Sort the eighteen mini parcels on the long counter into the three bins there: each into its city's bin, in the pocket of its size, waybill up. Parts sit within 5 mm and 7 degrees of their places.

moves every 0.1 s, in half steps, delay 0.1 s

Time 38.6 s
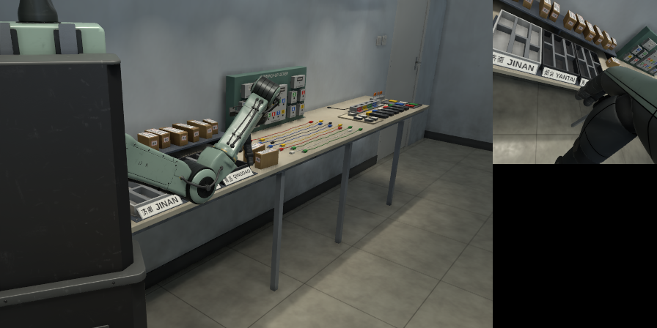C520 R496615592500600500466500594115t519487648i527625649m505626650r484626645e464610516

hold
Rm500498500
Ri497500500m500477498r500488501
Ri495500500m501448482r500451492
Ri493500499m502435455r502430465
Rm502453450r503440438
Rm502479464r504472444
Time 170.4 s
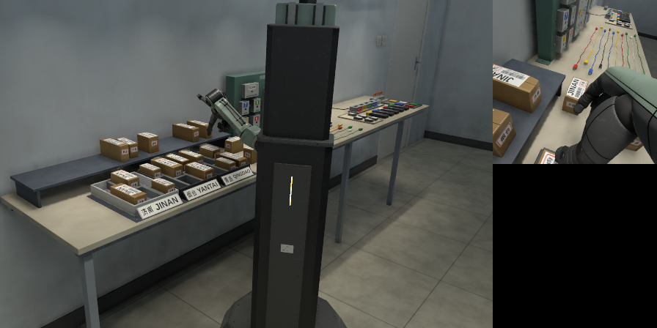C520 R460648787468590528566500575039t520516649i520597650m508552589r487549579e520635694

R448470583
R448470583
R447470582
R447474580
R454482574
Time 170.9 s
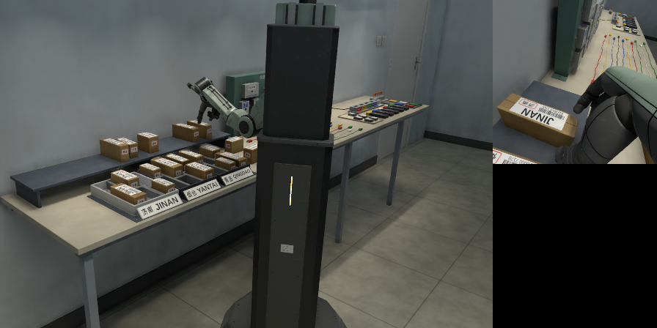C520 R445639813468591528566500575039t520516649i520597650m508552589r487548580e502616716

R466496553502502501500
R480508531
R491508512
hold
R500502500
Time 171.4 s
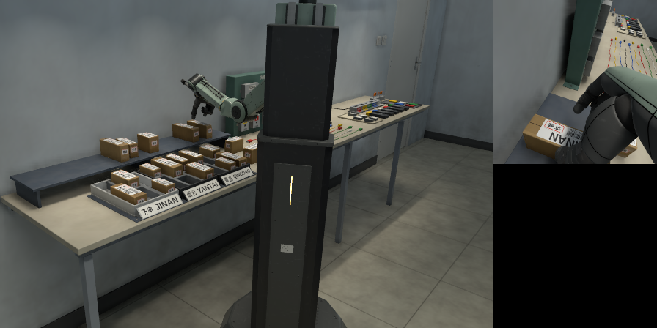C520 R438638823469591528567500574039t520516649i520597650m508552589r487548580e497608722

R500502500
hold
hold
R500514500t500503500i500497500
R500526500
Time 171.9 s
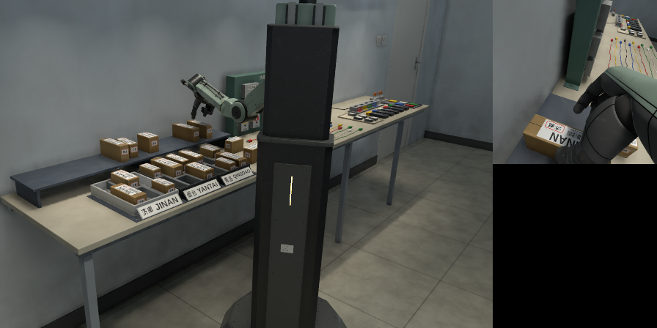C520 R438639823468590529567500574039t520516649i520597650m508552589r487548580e497608722

R500534500t500507499i500494499m500500498r500500498
R500536500498500499500t500502500i500498500m500500501r500500501
R502534501t500502500i500497500m499500500r500500501
R502524501t500499500i500501500m500500501r500500501
R501514498t500499500
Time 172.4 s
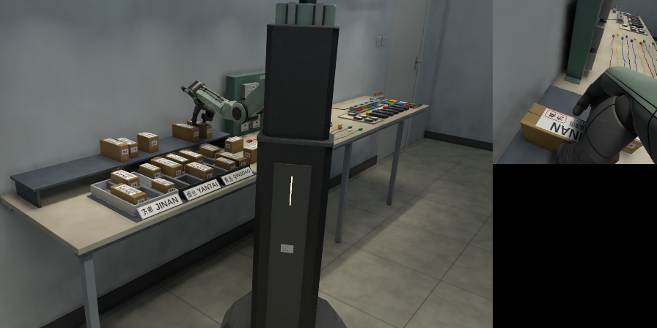C520 R439648824469591528567500574032t520521648i520591650m508552589r487548580e498609721

hold
R500500500
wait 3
Rt500503500i500497500
R502498501502498501500t500505500i500496500
R503498503i500496500
